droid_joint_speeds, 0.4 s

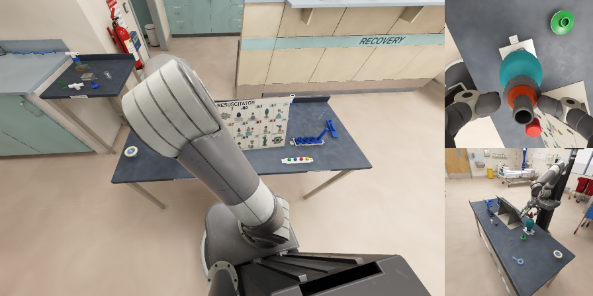R joints -64 29 -56 103 6 76 6, 539 186 215, -2 1 -100, 88 -48 -3, 43, tips 0 -34 158, 30 119 162, 0 32 160, -30 118 163. Torso joints 684. Base. Camera 10 142 782, 55 -12 -82, -21 -98 0

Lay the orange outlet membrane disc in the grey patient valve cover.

[-0.07, -0.05, -0.09, -0.07, -0.10, 0.15, -0.02, 0.71, 0.000, 0.000, 0.000, 0.000, 0.002, -0.002, 0.000, -0.005, -0.001, 0.000, 0.006, -0.005, -0.001, 0.000, 0.000, 0.000]
